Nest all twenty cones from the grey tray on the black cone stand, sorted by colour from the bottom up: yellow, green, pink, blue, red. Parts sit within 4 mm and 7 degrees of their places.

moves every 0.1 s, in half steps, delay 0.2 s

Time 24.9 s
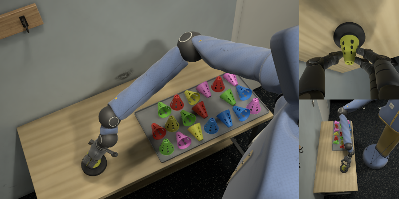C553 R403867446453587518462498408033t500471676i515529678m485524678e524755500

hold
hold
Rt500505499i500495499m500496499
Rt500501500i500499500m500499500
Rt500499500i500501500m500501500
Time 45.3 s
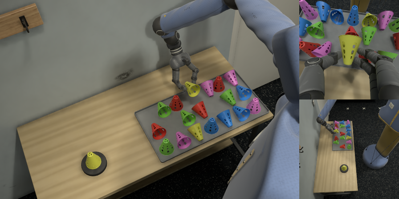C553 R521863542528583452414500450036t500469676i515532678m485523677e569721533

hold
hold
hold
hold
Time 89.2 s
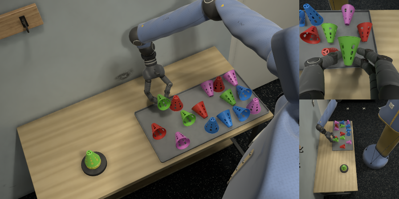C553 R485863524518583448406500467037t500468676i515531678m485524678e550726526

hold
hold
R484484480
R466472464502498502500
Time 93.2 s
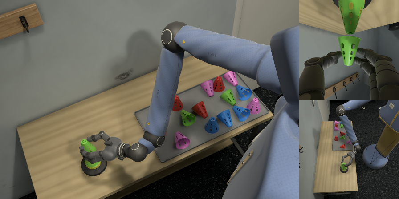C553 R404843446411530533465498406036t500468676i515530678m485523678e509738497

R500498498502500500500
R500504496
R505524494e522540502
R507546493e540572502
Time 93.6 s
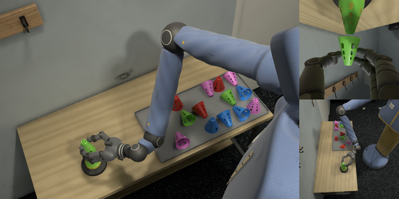C553 R404843446410530533465499406036t500468676i515530678m485523678e509738496

R506564497e555598498
R504568496e559600494
R504558496e553586492
R502542496e547568495
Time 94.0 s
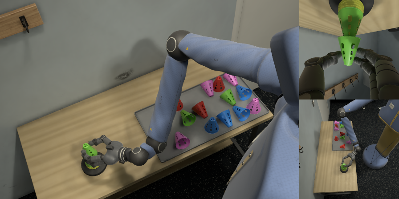C553 R404850445411530533465499406036t500468676i515530678m485523678e515751496

R500534496e545558495
R502526496e541548496
R502512498e524526499
Re512510503
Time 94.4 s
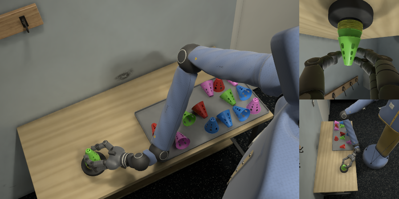C553 R404863445411530534465499406036t500468676i515530678m485523678e524767494

hold
hold
hold
hold
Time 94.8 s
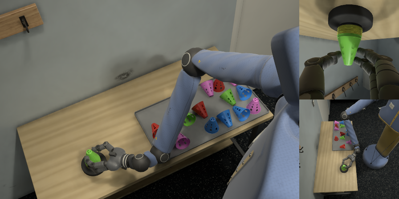C553 R405865446411530533465499406038t500467677i515531678m485524678e527770493

R500498498
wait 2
Rt500508498m500494498
Rt500504499i500496499m500497499
R500496498t500499500i500501500m500501500e516510504
Rt500499500i500502500m500502500e518512504
Rt500497500i500503500m500503500
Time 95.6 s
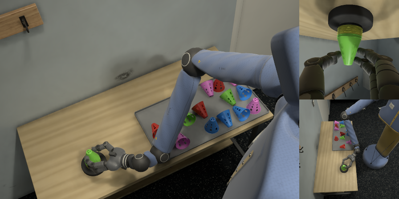C553 R404865446410530533465499406039t500467677i515531678m485524678e527770493

Rt500496500i500504500m500504500
Rt500493500i500507500m500513500
Rt500496500i500504500
hold
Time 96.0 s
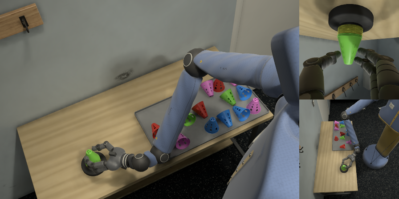C553 R404865446411530533465499406045t500463677i515535678m485527678e529772494

hold
hold
hold
R520482500t500501500m500499500e537512516
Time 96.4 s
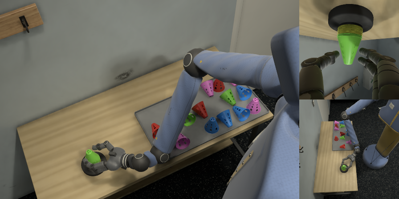C553 R404865446411530533465499406057t500460677i515539678m485539678e529772494

R542464504502498498500t500504499i500497499m500497499e573522532
R567460517507492493500t500503500i500498500m500497500e591500554
R582462527514486485500t500503500i500498500
R585470535520480480500t500500501e584448577
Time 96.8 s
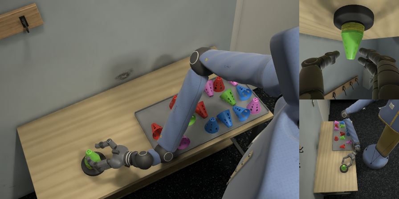C553 R410861447411531533466501406053t500462676i515538678m485538678e536774497

R581478535520478478500e593450574
R579482535520478478500t500499500
R579482535521476476500e590438564
R581486535521476474500e599442557
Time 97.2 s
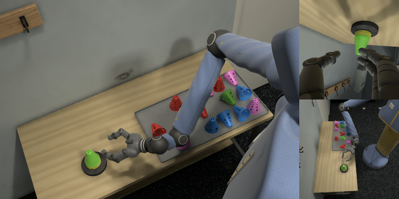C553 R428856454412540526480518404052t500462677i515536678m485536678e554766512

R583486537523476476500e591434554
R583488535521476476500e577426548
R581490537521478474500e592440540
R580490539521478474500e591442534
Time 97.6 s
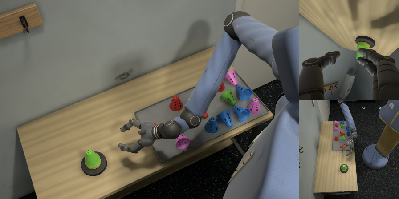C553 R445853462416551519501535407052t500462677i515536678m485536678e572753524

R581490537521476474500e577434530
R579490537521476474500e565426529
R581492537521478474500e576444520
R581494537521478474500e583458513
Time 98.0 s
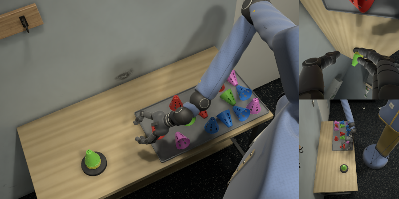C553 R462852470424563515523548415052t500462677i515536678m485536678e589741531

R581494537521478474500e571452512
R578494539521478474500e557444512
R576494538521478474500e549446509
R579498537523478472500e554462504
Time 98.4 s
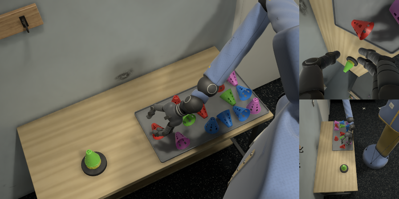C553 R479852479433573514544555429052t500462677i515536678m485536678e604731535

R579496537523478474500e563476497
R578496539521478474500
R580498539521478474500
R577498536523480474500
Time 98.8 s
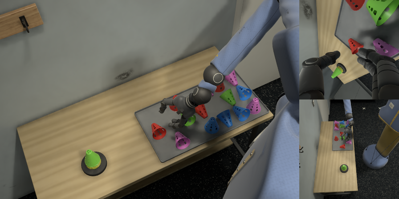C553 R496852487445581517565555447052t500462677i515536678m485536678e617723536

R577498534523480474500
R577498536523478472500
R579500537521478472500e545492491
R579500537523480474500e549498489
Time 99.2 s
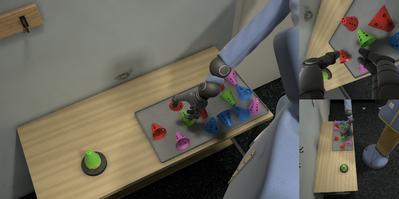C553 R513852496456587523581549467052t500462677i515536678m485536678e626717535

R581502535523480474500e539492492
R579502535523478474500e529488491
R577502536523478474500e533486493
R577504534523480474500e541498490
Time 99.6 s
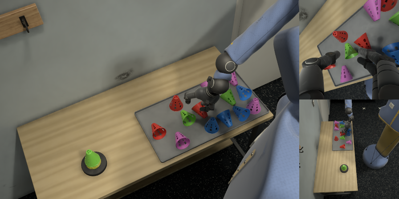C553 R530853504468589531592537489052t500462677i515536678m485536678e636715533

R577506536523480474500e546506485
R579508535523480474500
R579506535523480476500
R577508534523478476500
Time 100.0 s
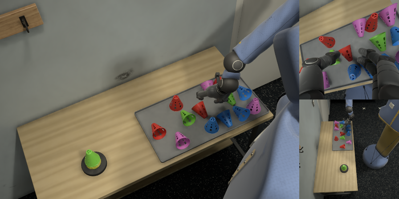C553 R547855513478588542598520509052t500462677i515536678m485536678e644714531

R577510534523478474500
R577514532521480476500
R575516532518484480500
R564516525511490487500
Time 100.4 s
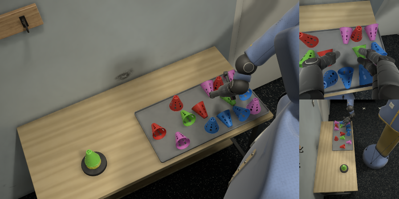C553 R564857521486584553596499526052t500462677i515536678m485536678e654714528

R546512519
R525506509502498500500
hold
hold
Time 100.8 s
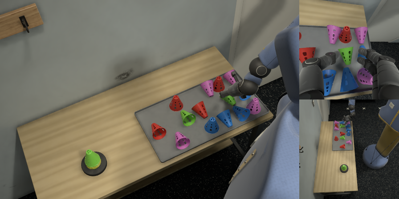C553 R576861527490581558594489532052t500462677i515536678m485536678e662712524

hold
hold
hold
R496516496e494516501
R492536495e479530506
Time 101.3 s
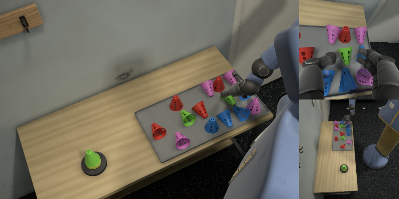C553 R576861527489581558594490532052t500462677i515536678m485536678e664712523

R492554495e467538511
R494562497
R496556498
R500546498
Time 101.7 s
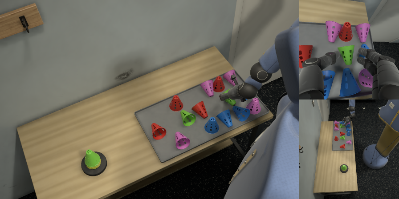C553 R575868527489581558594489532052t500462677i515536678m485536678e659717525

R502536496
R500528496
R500514496
R500504498
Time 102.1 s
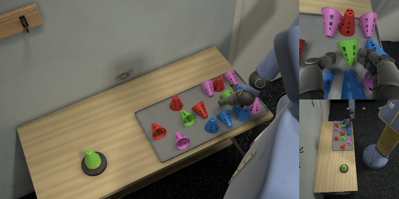C553 R575880527489581558594489532052t500462677i515536678m485536678e652724527

hold
hold
hold
hold
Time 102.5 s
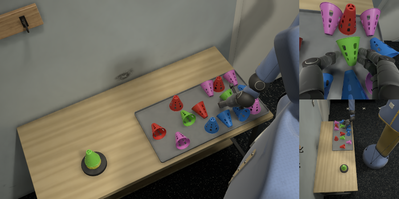C553 R575882527489581558594490532052t500462677i515536678m485536678e651725527

Rt500504500i500496500m500496500
Rt500505500m500495500
Rt500505500i500496500m500495500
Rt500505500i500496500m500495500
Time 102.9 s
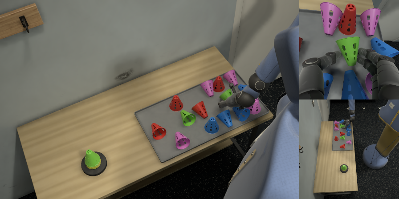C553 R575882527489581558594490532048t500464677i515535678m485534678e651725527

Rt500502500i500499500m500499500
Rt500505498i500497499m500497499
Rt500509497i500494498m500494498
Rt500510497i500493498m500493498
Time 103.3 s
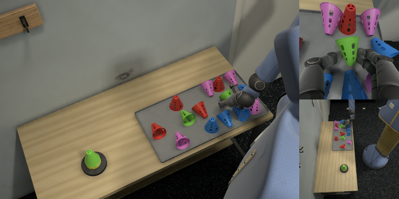C553 R575882527489581558594490532043t500466677i515533678m485532678e651725527

R500494498i500492499m500493499
R500476498i500492499m500493499
R500454498t500509498
R500428496
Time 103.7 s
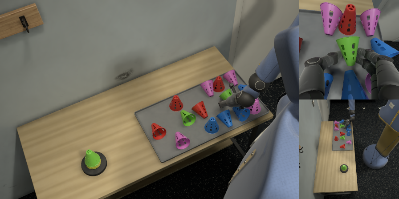C553 R575882527489581558594490532040t500469676i515532677m485530678e651725527

R500414496
R500420498
R500440498
R498466500
